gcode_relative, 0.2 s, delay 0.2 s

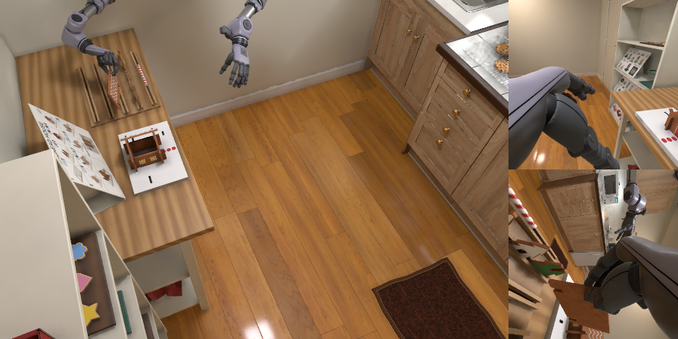R 389 -216 173, 53 51 -68, -56 81 18, 1, tips 15 40 123, 21 55 125, 5 55 125, -12 43 56, -28 40 50. L 297 300 244, 63 -29 -72, -63 -74 -25, 96, tips 15 12 123, 26 -105 124, 5 -106 125, -16 -106 122, -40 -102 103. Base. Camera 1475 898 1425, -54 -22 -81, -37 93 -1

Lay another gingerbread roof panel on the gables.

T1 G91 G1 X3.0 Y39.3 Z18.8 A3.8 B2.1 C-4.9 S0.0
